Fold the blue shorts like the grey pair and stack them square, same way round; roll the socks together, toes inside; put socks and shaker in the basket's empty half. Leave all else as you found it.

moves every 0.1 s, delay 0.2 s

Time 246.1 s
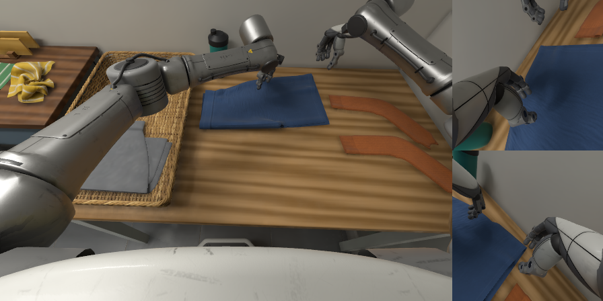C559 R582606409501600495472505596041t514522634i525580635m506579635r489580631e620569306 L531624402495600494443492418041t514478634i524421635m506421635r489420631e446570332 E500558

R482504502501486501500 L501493475501514498500
R481504502502485501500 L502494473501515498500
R478505502502485501500e489500511 L502494472501515498500
R477506502501485501500 L503494472501515498500
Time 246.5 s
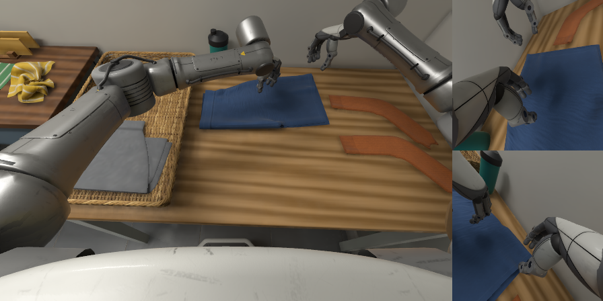C559 R575608410501600497453503588041t514522634i525580635m506579635r489580631e617570308 L532621393496600497428495431042t514478634i524421635m506421635r489420631e438571332 E500558

R476506502501485500500 L503495473500515498500e489498500
R476507502502485501500 L503496475500515498500e491496501
R476507503502485501500 L503497477501515498500e494498501
R477508503501485501500 L503498480501515499500
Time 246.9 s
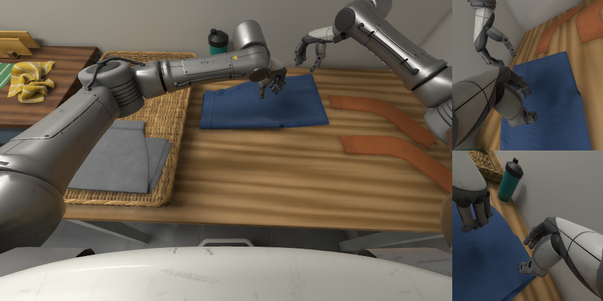C559 R566611411500600499434501575041t514522634i525580635m506579635r489580631e613571312 L534619382499600499414498449042t514478634i524421635m506421635r489420631e432571332 E500558

R475507503500485500500 L503500483500514499500
R474508503500485500500 L503501484499512499500
R473508503500486500500 L502502485499511500500
R473509503500486500500 L502503486500511500500
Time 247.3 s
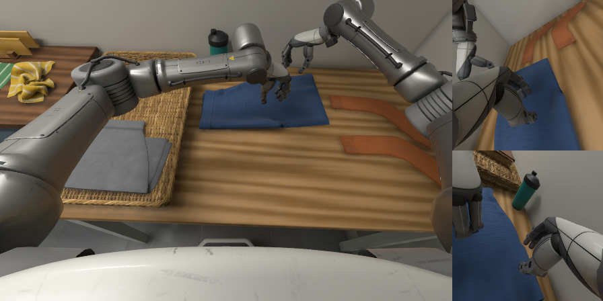C559 R556615413500600500419500559041t514522634i525580635m506579635r489580631e604571318 L535620375500600500406500467042t514478634i524421635m506421635r489420631e430570332 E500558

R473509503501486500500 L503504487500510500500
R474509503501486500500 L502505488500510500500
R477509502500487500500 L502505490500510500500
R480509502500488500500 L501505491500510500500
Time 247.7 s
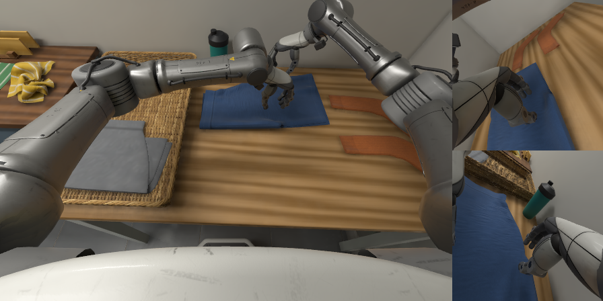C559 R545619415500600500409500541041t514522634i525580635m506579635r489580631e594572323 L537622370500600501402500482042t514478634i524421635m506421635r489420631e431571332 E500558

R485509501500488499500 L501505493500510500500
R489509500500488499500 L500505495500509500500
R494509500500491500500 L500505497499507500500
R497509499500494500500 L499506498499504500500
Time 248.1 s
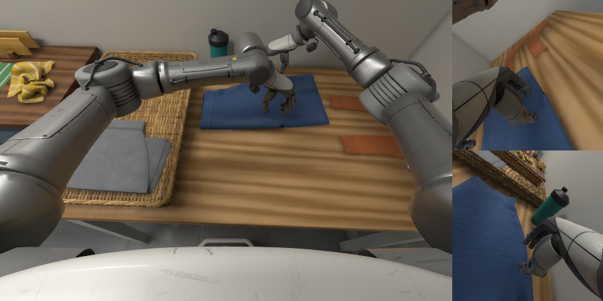C559 R538624416500600500403500524041t514522634i525580635m506579635r489580631e583570328 L538624367500600501400500496042t514478634i524421635m506421635r489420631e433571331 E500558

R499508498501496500500 L499506499500502500500
R499507497 L499506499
R500507498500499499500 L499505498
R499507498500498499500 L499505498
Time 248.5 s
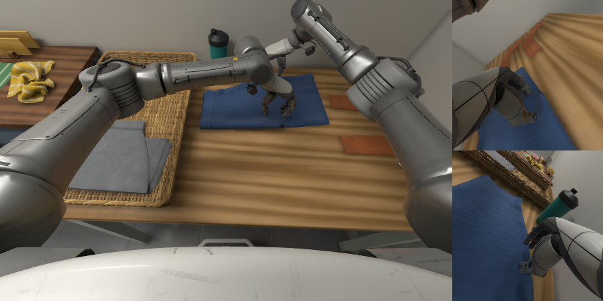C559 R538628416499600500401499517041t514522634i525580635m506579635r489580631e578570329 L538627367500600500400500500042t514478634i524421635m506421635r489420631e434572331 E500558

R499506498 L499505499
R499505497500499500500 L499505499
hold
hold
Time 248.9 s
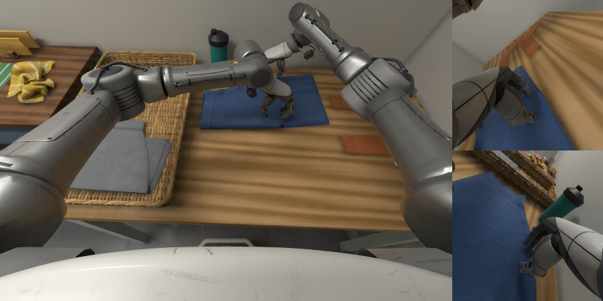C559 R538632416500600500401500515041t514522634i525580635m506579635r489580631e575570330 L538630367500600500400500500042t514478634i524421635m506421635r489420631e434574331 E500558

hold
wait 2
L500499501
hold
hold
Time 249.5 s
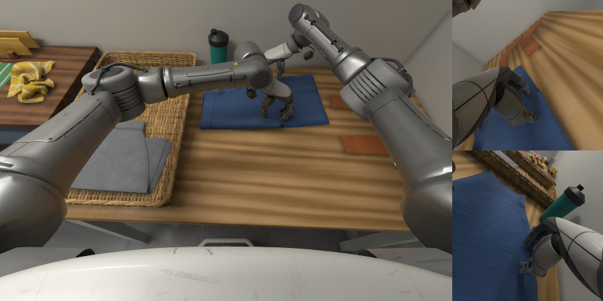C559 R538632416500600500401500515041t514522634i525580635m506579635r489580631e575571330 L538630367500600500400500500042t514478634i524421635m506421635r489420631e434574331 E500558

hold
R499500497 L499502499
R499503497 L499508499
R499505497 L499511499
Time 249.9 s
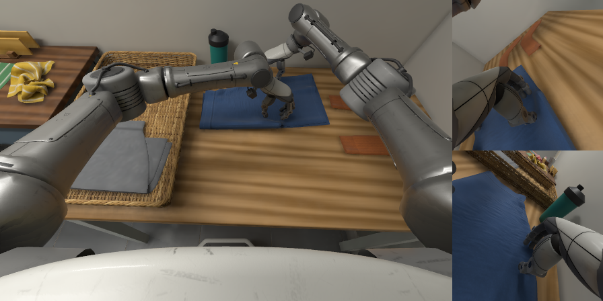C559 R538632416500600500401500515041t514522634i525580635m506579635r489580631e575571330 L538630367500600500400500500042t514478634i524421635m506421635r489420631e434574331 E500558

R499503497 L499511499
R499501497 L499509498
R499501497 L499508498
L499506499
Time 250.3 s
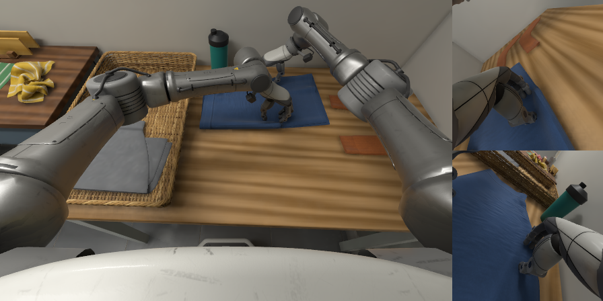C559 R538634416500600500401500515041t514522634i525580635m506579635r489580631e574571330 L538635367500600500400500500041t514478634i524421635m506421635r489420631e435577330 E500558

L499505499
R499500498 L499503499t500499500i501499501
R499501498 Lm501499501
R500501498
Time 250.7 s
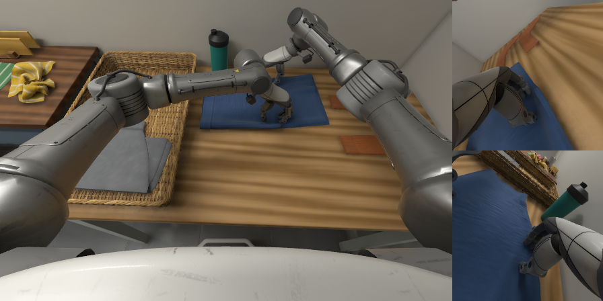C559 R538635417500600500401500515041t514522634i525580635m506579635r489580631e574571331 L538636368500600500400500500041t514479634i525421635m506421635r489420631e435577330 E500558

hold
R499500498 L499502498
Li500498500m500498500
R499500497m501501500 L499503498
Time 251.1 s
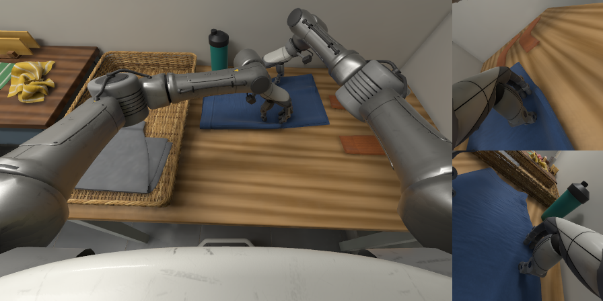C559 R538635417500600500401500515041t514522634i525580635m506579635r489580631e573571331 L538635368500600500400500500041t514478634i525421636m507421635r489420631e435577330 E500558

R500501497 Lt500499500
Lm500499501
Lm500499501
hold
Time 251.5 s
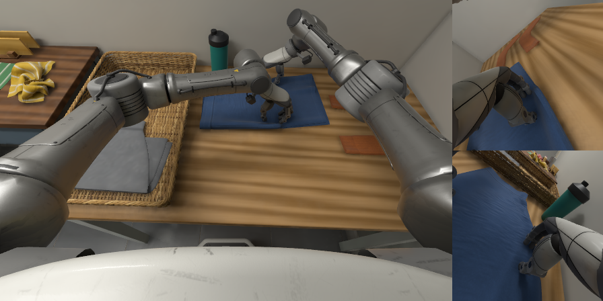C559 R538635417500600500401500515041t514522634i525580635m507579635r489580631e573571331 L538635368500600500400500500041t514478634i525421635m507420635r489420631e435577330 E500558

hold
Rt500503500i500497500m500497500r500496500 Lt501496500i500502500m500503500r500504500
R500501497t501504500i500495500m500495500r500495500 Lt501495500i500504500m500505500r500505500
R500502497r500495500 Li500504500r500505500
Rt501504500i500495500m500495500r500495500 L499503499t501495500i500505500m500505500r500505500
Ri500495500m500495500r500495500 Lt501495500i500505500m500505500r500505500
Rt501504500i500495500m500495500r500495500 Lt501495500i500505500m500505500r500505500
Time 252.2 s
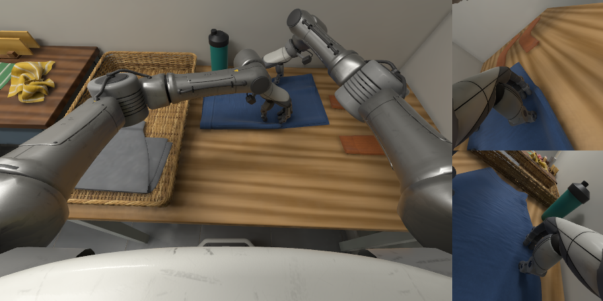C559 R538635417500600500401500515036t514524634i525576635m507575635r489575631e573572331 L538635368500600500400500500036t514476634i525423635m507424635r489425631e435577330 E500558

Rt501504500i500494500m500495500r500495500 Lt501494500i500505500m500505500r500505500
Rt501505500i500494500m500495500r500495500 Lt501494500i500505500m500505500r500505500
Rt501505500i500494500m500495500r500495500 Lt501493500i500506500m500505500r500505500
R500503498t501505500i500493499m500495500r500495500 Lt501492500i500506500m500506500r500505500
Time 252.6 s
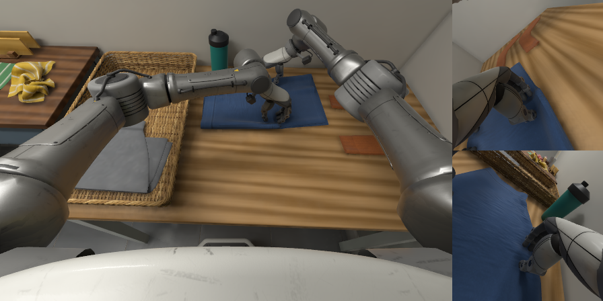C559 R538635417500600500401500515028t515527634i525572636m507570635r489569631e573572331 L538635368500600500400500500029t515474635i525428636m507429635r489431631e435577330 E500558

Rt501506500i500493499m500495500r500495500 Lt501492500i500506500m500506500r500505500
Rt501506500i500493500m500495500r500495500 Lt502491499i500506500m500506500r500505500
R501502497t501507500i499494500m500495500r500495500 Lt501496499i500507500m500506500r500506500
Rt501507500i499493500m500494500r500494500 Li500507499m500507499r500506500
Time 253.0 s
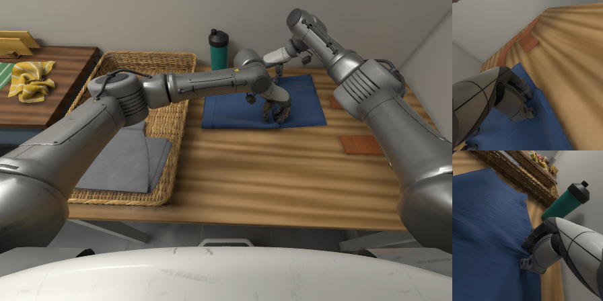C559 R538635417500600500401500515020t515530635i526566636m507565635r489563632e572571331 L538635368500600500400500500020t515470636i525434636m507434636r489437632e436577330 E500558

Rt501508500i499491499m500494500r500494500 L499503498i500508499m500507499r500506500
Rt501504499i500491499m499494499r500494500 Li500507499m500507499r500506499
Ri500490498m499493499r500495500 Li500506500m500506500r500506499
Ri499491498m500493499 Li500506500m500506500
